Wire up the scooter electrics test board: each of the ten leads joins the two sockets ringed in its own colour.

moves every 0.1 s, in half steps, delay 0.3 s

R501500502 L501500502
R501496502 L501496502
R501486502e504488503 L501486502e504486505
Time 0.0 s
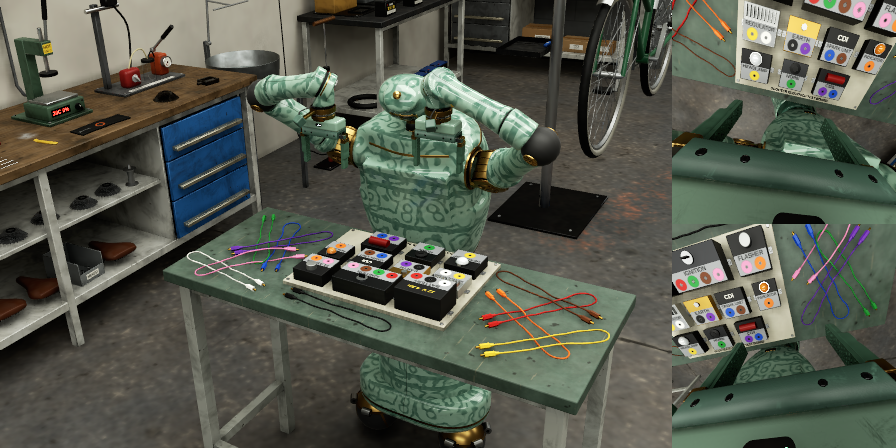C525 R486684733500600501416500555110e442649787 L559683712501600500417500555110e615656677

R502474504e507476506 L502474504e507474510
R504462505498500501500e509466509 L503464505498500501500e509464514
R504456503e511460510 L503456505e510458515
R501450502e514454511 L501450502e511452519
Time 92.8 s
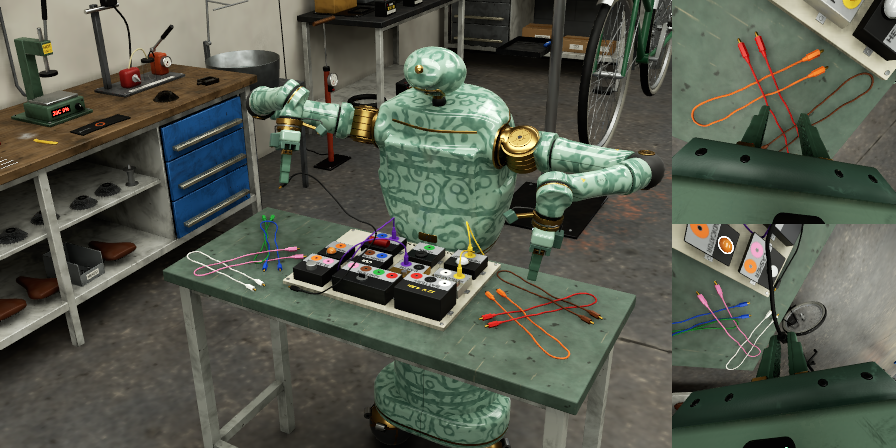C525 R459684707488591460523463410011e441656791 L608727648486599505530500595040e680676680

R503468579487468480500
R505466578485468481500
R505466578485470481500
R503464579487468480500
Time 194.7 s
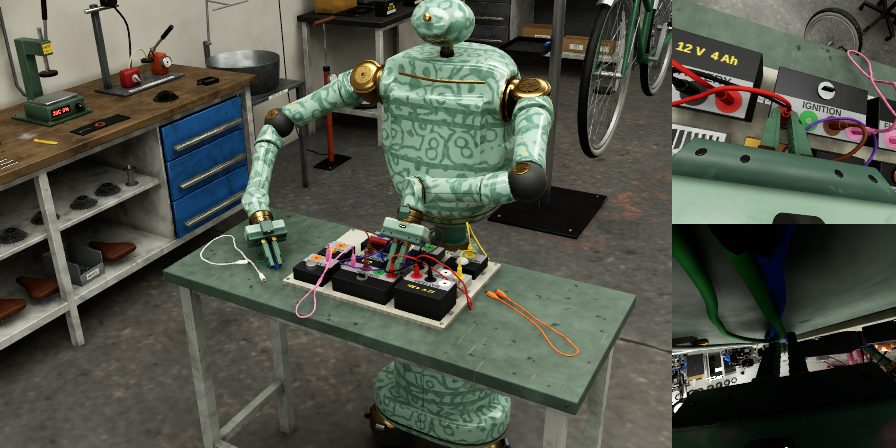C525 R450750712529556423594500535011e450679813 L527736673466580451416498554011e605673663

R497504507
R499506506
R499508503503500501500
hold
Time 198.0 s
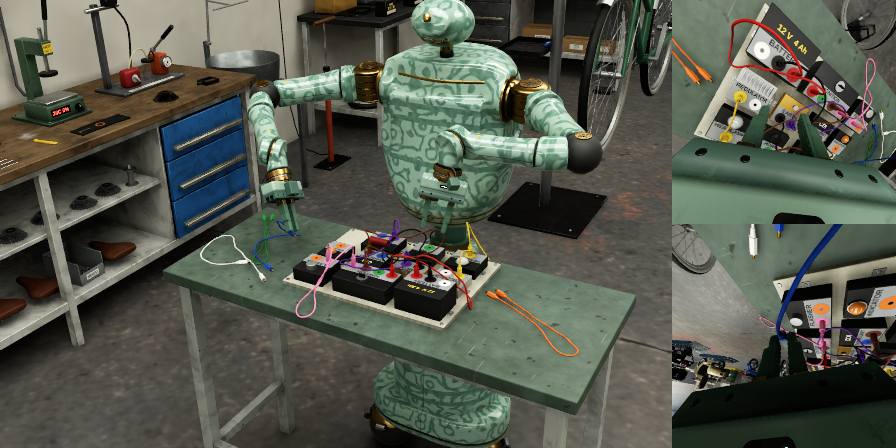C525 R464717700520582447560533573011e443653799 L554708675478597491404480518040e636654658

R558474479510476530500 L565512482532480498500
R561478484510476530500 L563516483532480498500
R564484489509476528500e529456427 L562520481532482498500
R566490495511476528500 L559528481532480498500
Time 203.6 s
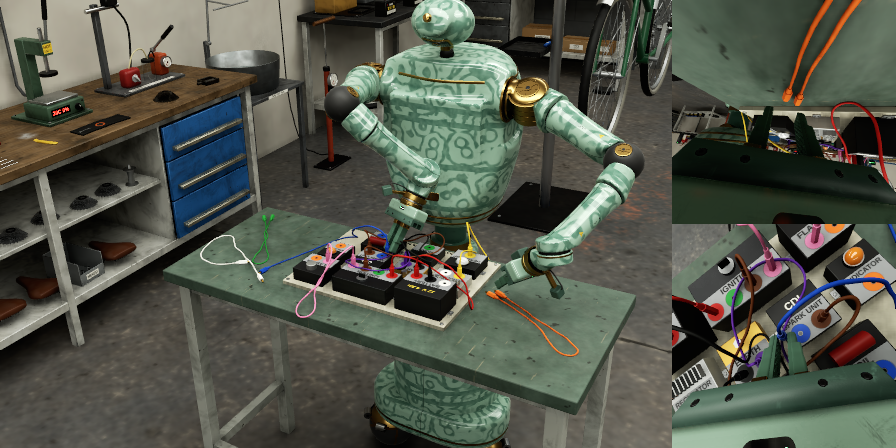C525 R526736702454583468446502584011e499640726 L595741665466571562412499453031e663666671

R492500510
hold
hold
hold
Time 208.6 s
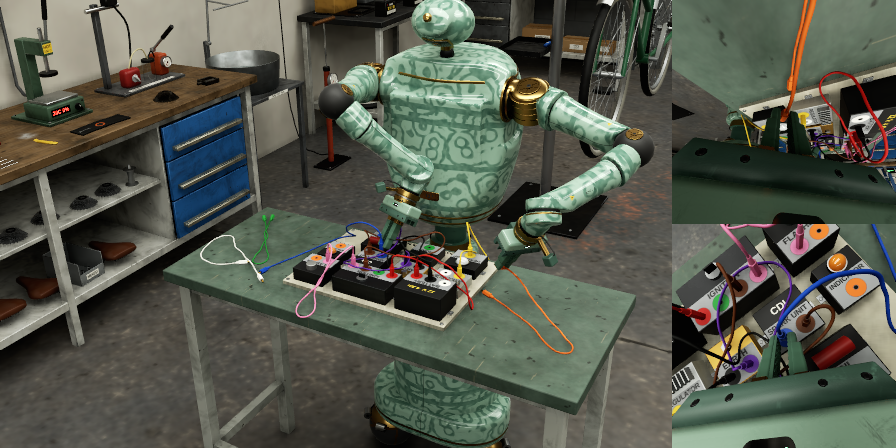C525 R523735707455584469446502584011e495638727 L593727663472586542407487464011e669658673

L501412483467516500500
L502412484467518500500
L505410485464518500500
L506408487465516501500
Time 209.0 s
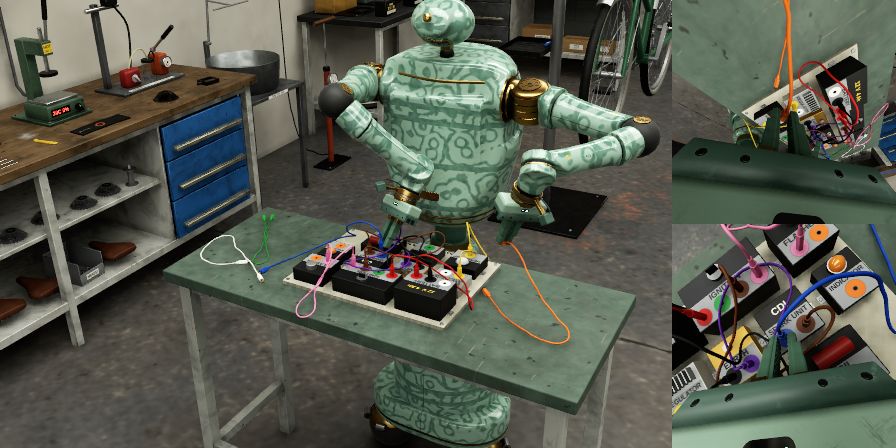C525 R523735707455584469446502584011e495638727 L592708658475594521404479481011e672652675

L510408489465516501500
L512410492465518501500
L513410494464518500500
L514408496464516500500
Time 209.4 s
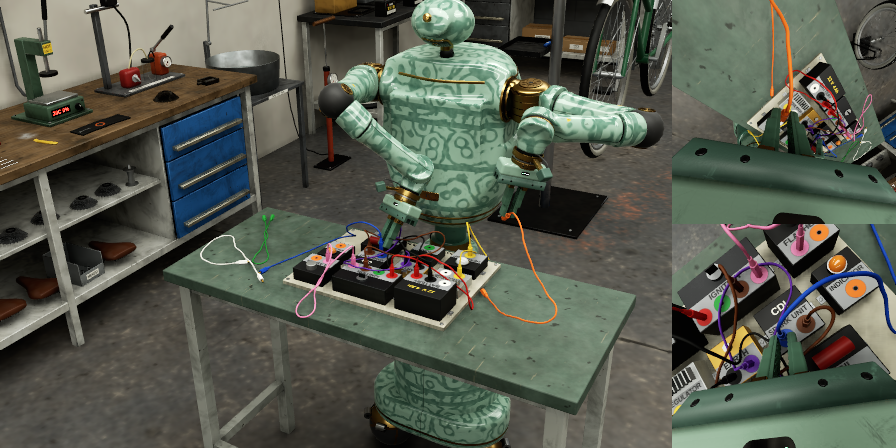C525 R523735707455584469446502584011e495638727 L593689654476597499403476499011e674647676

L514408500465516501500
L517410501467516500500
L518408502465518501500
L518408505465518501500
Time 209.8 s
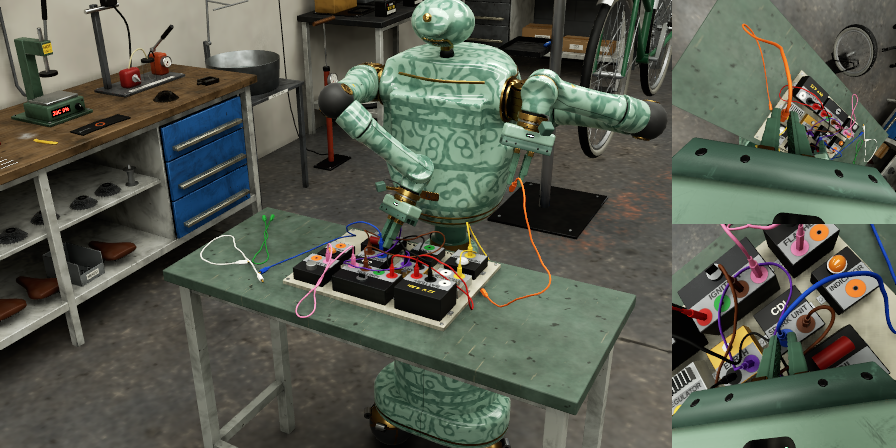C525 R523735707455584469446502584011e495638727 L595669652474594477404477518011e676643678

L518408505465516501500
L518406505464516500500
L516406506464516500500e505482508
L513406506465516501500
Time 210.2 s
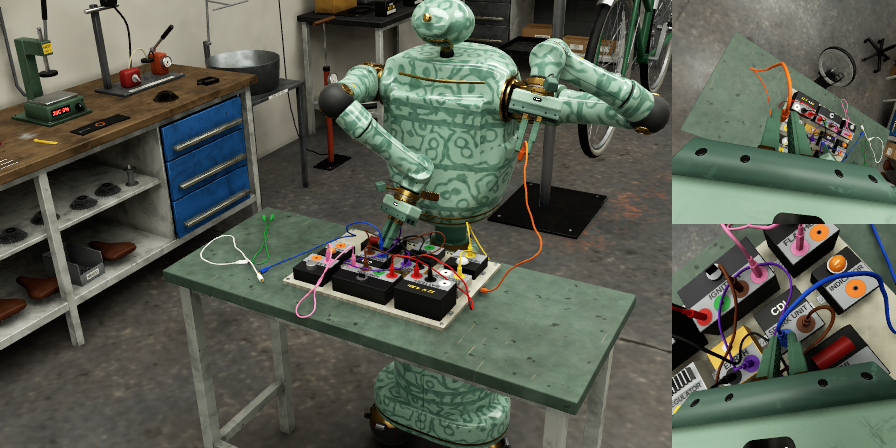C525 R523735707455584469446502584011e495638727 L599650652468585458408483535011e678640680

L514404507466516503500
L512412507477512501500
L509422506488506500500
L505434504496502500500
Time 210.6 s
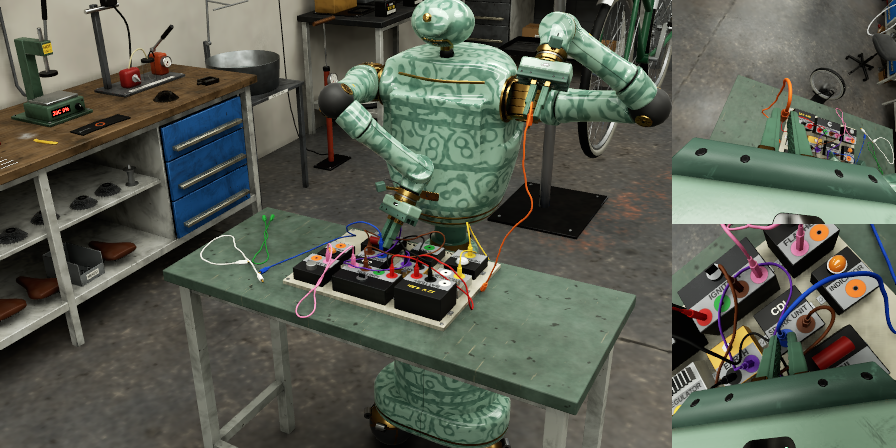C525 R523735707455584469446502584011e495638727 L602629653462572441413494549011e678637682

L502446503
L502458503
L501472502
L500496500
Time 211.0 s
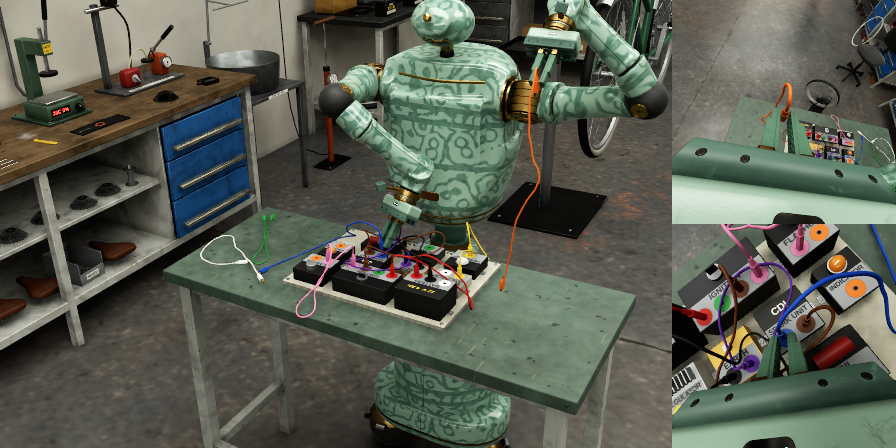C525 R523735707455584469446502584011e495638727 L604612654458564436416499555011e675631679

L500524500
L500552500
L500568500
L501564502500500500500
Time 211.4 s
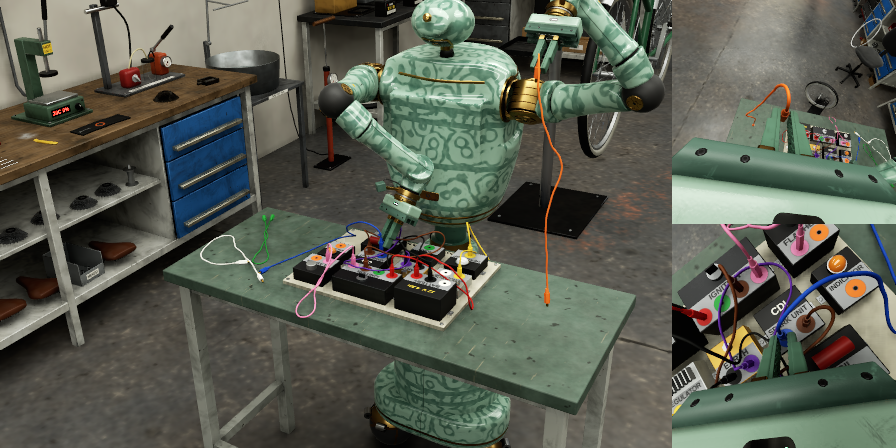C525 R523735707455584469446502584011e495638727 L604607654458564436416500555011e672627678

L501552502
L499528503
L498510501
hold
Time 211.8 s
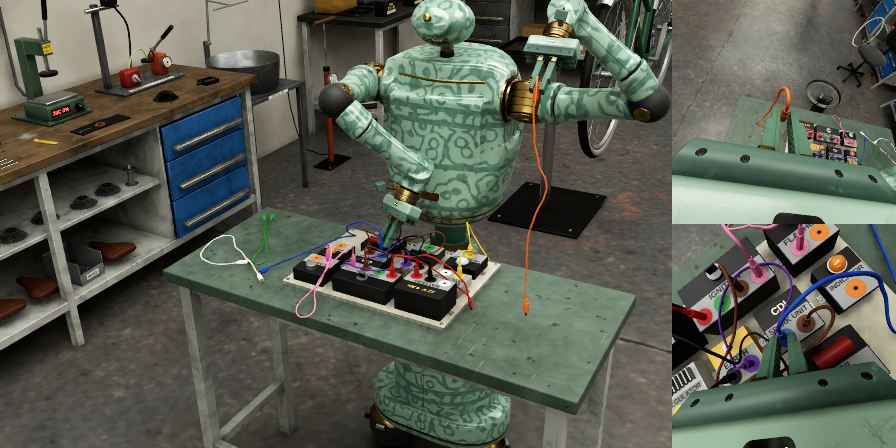C525 R523735707455584469446502584011e495638727 L604619654458564436416500554011e678635682

hold
L501498502
hold
hold
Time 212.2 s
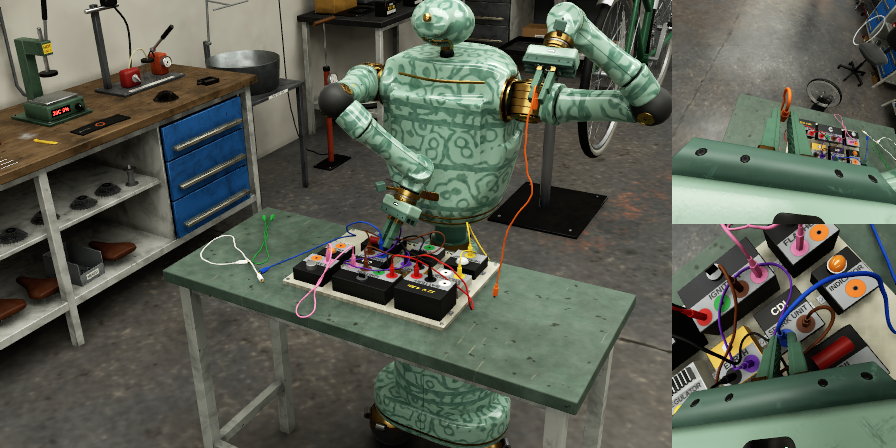C525 R523735707455584469446502584011e495638727 L604623654458564436416500555011e680637684

hold
hold
hold
hold
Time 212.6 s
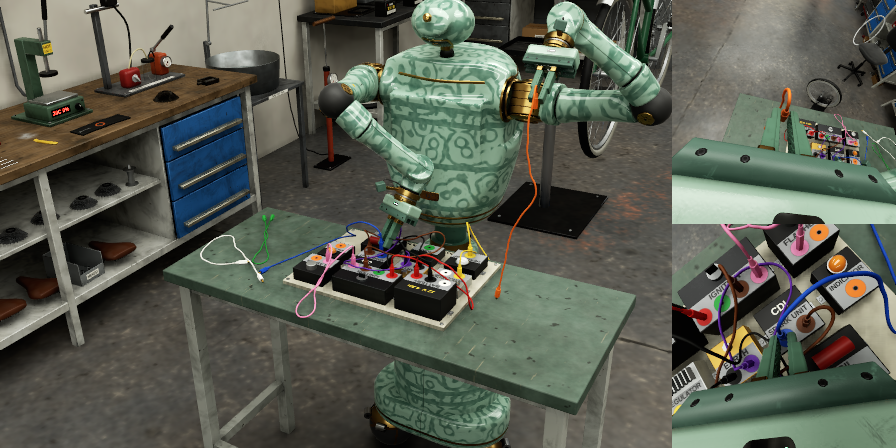C525 R523735707455584469446502584011e495638727 L604623654458564436416499555011e680637684

hold
hold
hold
hold
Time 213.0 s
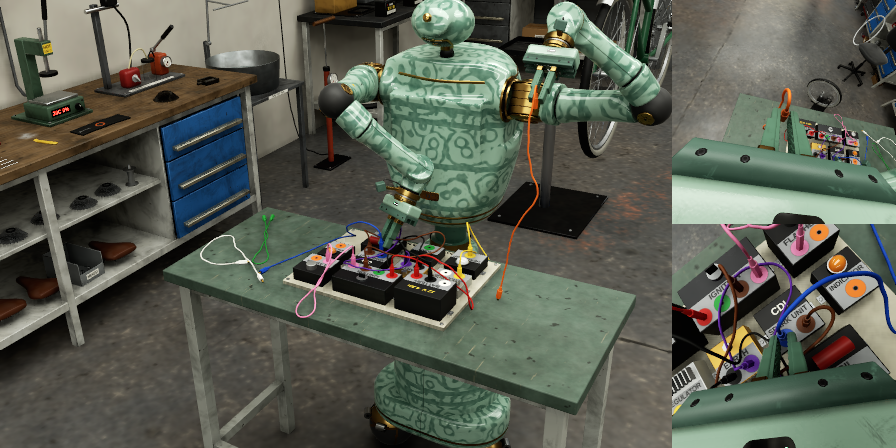C525 R523735707455584469446502584011e495638727 L604623654458564436416499555011e680637684

R499504503498500501500
R499508503
R499512503498500501500
R500514500
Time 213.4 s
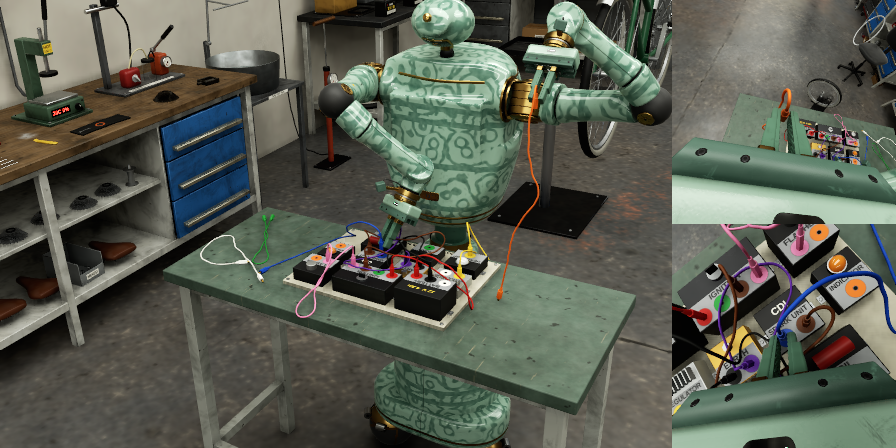C525 R523735707455584469446502584011e495638727 L604623654458564436416499555011e680637684

R500516500
R500514500
R501510502
hold
